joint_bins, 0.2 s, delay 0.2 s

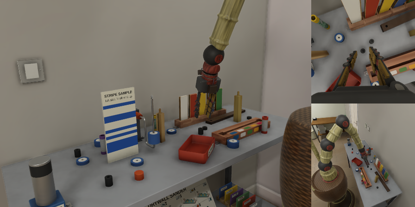R joints -8 22 14 122 -61 12 -88, 556 30 108, 30 -13 -95, -41 -91 0, 42. Torso joints 295. Camera -116 905 442, 72 -64 -25, -67 -74 -4

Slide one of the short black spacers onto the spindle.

133 131 141 114 114 128 143 81 128
